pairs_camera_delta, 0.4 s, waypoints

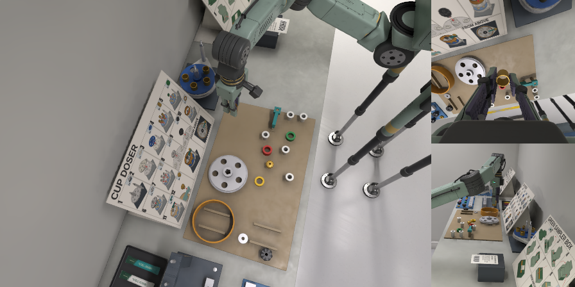R 53 -116 859, 7 39 92, 52 -80 30, 24. Base. Camera 961, -7 -38 -92

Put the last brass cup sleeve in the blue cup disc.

position x=-87 y=-137 z=+35 rotation rx=+1.6 ry=+5.3 rz=+13.5 grip=-8 | base forward=+0 left=+0 turn_left=+0.0
